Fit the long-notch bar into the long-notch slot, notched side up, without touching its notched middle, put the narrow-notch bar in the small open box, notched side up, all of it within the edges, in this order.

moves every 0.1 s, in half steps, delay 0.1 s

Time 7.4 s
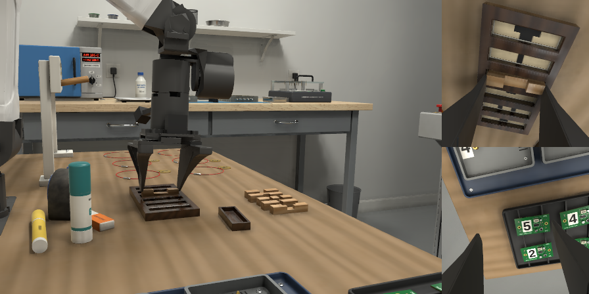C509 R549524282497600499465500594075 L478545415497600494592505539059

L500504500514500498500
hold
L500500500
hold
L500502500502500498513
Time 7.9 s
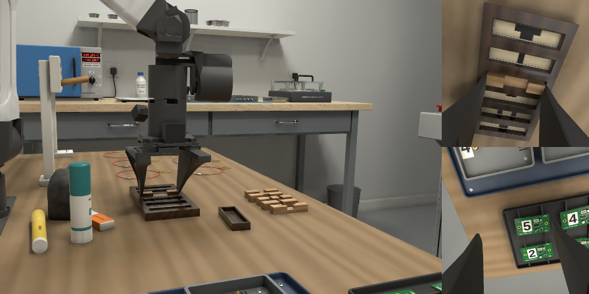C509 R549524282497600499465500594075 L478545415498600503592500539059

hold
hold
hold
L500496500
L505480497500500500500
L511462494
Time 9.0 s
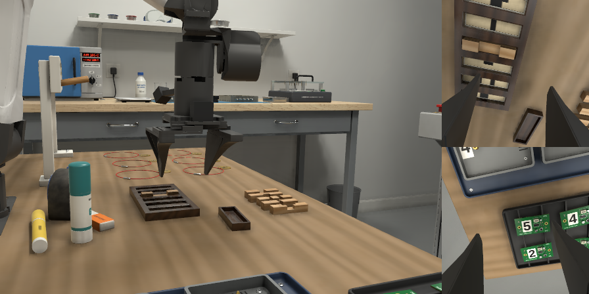C509 R549524282497600499465500594075 L491537413498600503592500539072

L604498486500500500500
L604502484
L604506484
L592512486500500500500
L575518487
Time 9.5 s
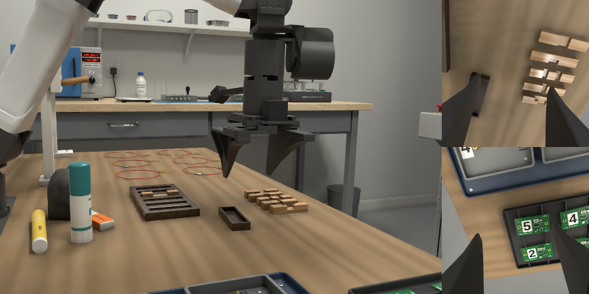C509 R549524282497600499465500594075 L516537410499600503592500539072

L554520491500500500500
L539522495
L523524496
L511526498
hold
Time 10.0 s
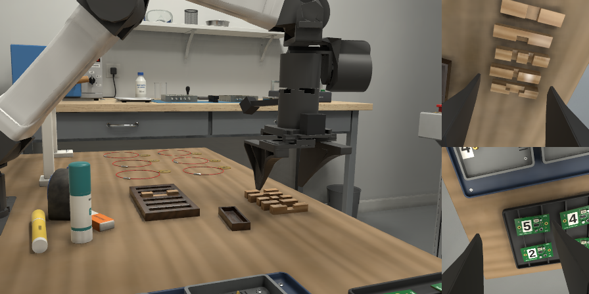C509 R549524282497600499465500594075 L526541408500600503592499539072

L501510496
hold
hold
L500512498
L500518498498500500500
L501522496
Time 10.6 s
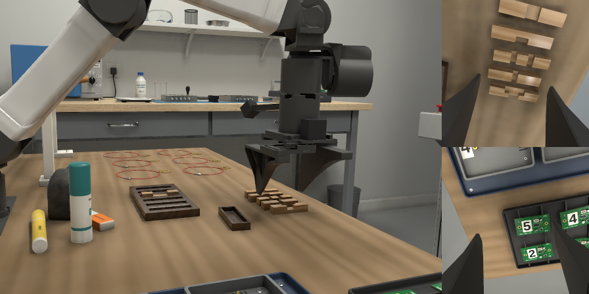C509 R549524282497600499465500594075 L527543408500600503592499539072

L499524494498500500500
L498518500
L498514498
hold
L501502496
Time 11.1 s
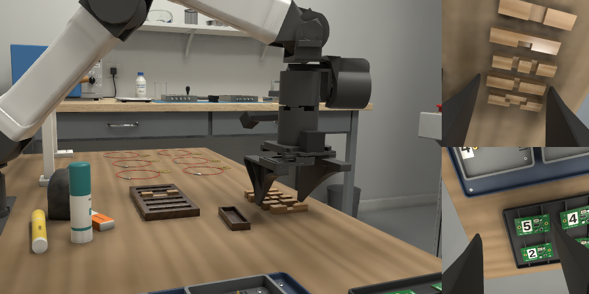C509 R549524282497600499465500594075 L527547408500600502592499539072

hold
hold
L500502500498500500482
hold
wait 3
L500502498500500498490
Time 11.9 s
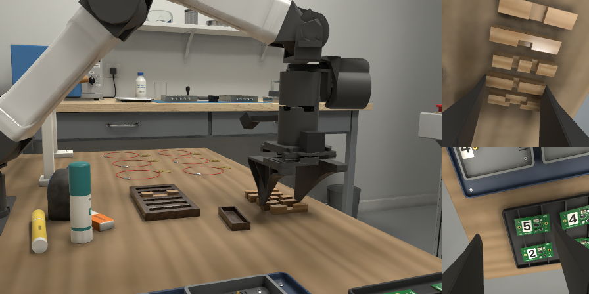C509 R549524282497600499465500594075 L527547408500600502592499539059

hold
hold
L500490500
L499468496500498500500
L493452491500484500500
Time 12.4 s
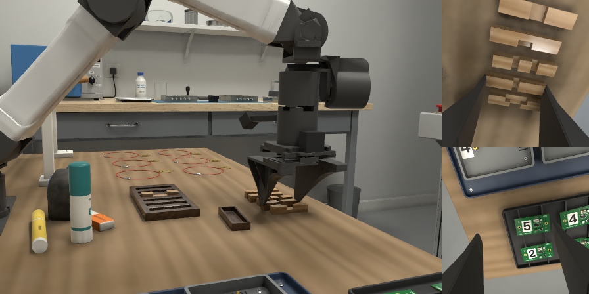C509 R549524282497600499465500594075 L526547408501600503592498540059

L487446481498462498500
L476454474499440496500
L465464468501426496500
L462478463500422498500
L462488461499420496500
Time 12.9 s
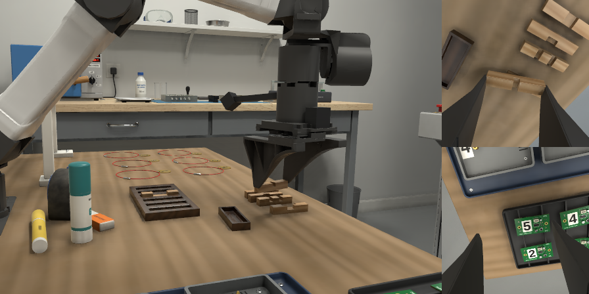C509 R549524282497600499465500594075 L522538404500600502574498568059

L462496461499418496500
L460500463499416496500
L461504465498416498500
L466506474498418498500
L475510479498428498500
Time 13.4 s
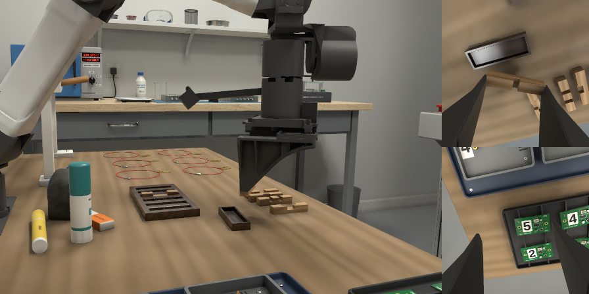C509 R549524282497600499465500594075 L513537395501600501514498599059

L484514485501442496500
L491516492500460498500
L494518497500478498500
L498514502500490498500
hold
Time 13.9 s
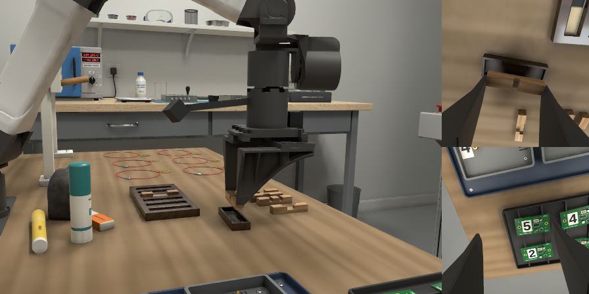C509 R549524282497600499465500594075 L509541392501600502473498596059

hold
hold
L504504499498500500500
L506510499496500501500
L502518498498500502500
L498522498500500502500
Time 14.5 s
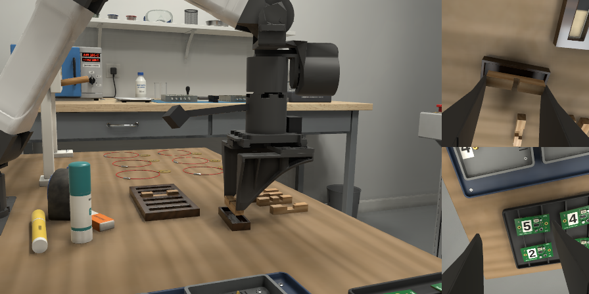C509 R549524282497600499465500594075 L509543391501600501472499596059

L498520500
L498516502500500502500
hold
hold
L498506500
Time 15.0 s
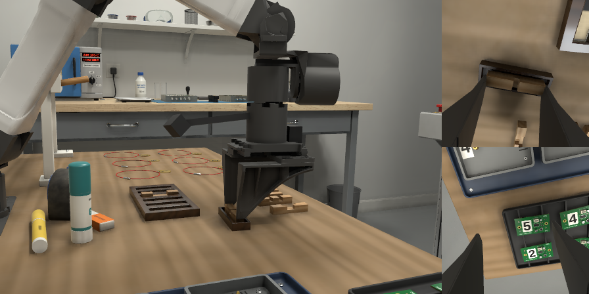C509 R549524282497600499465500594075 L509546391501600501472499596059

hold
L498506502500500502510
L498506500500500502504
hold
L500504502
L500500502
L502474498500500500500
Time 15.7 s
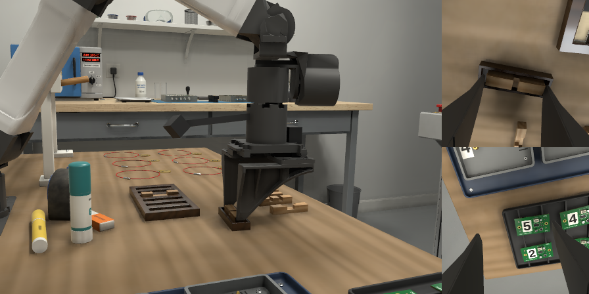C509 R549524282497600499465500594075 L508546391500600501472499596063

L504444499500500498500
L504418503
L502404502501500496512
L500412500
L500432502
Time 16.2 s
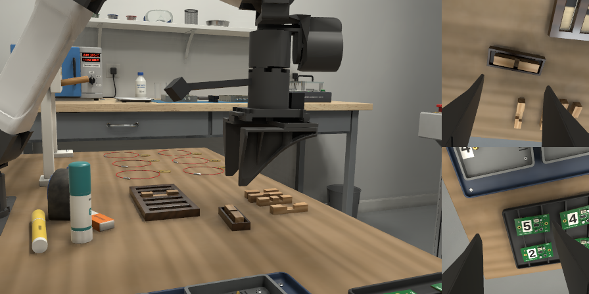C509 R549524282497600499465500594075 L509532391501600501472499596074

L498462498500500500500
L500480502
L502490502500500500500
hold
hold
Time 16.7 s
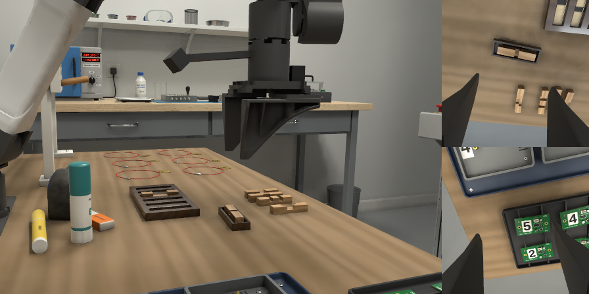C509 R549524282497600499465500594075 L509525391501600501472500596075

L500502500
hold
hold
hold
hold
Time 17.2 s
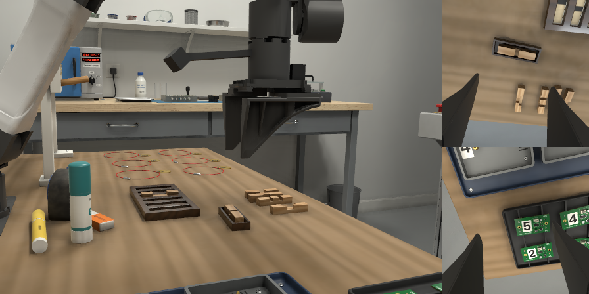C509 R549524282497600499465500594075 L509525391501600501472500596075

hold
hold
hold
hold
hold
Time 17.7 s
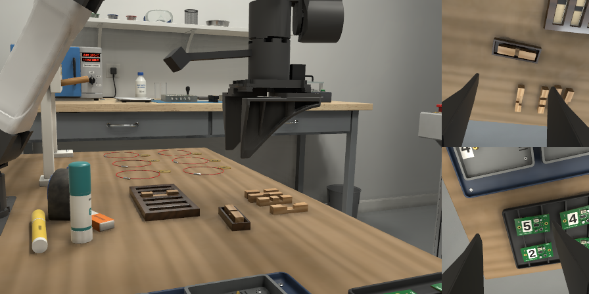C509 R549524282497600499465500594075 L509525391501600501472500596075

done
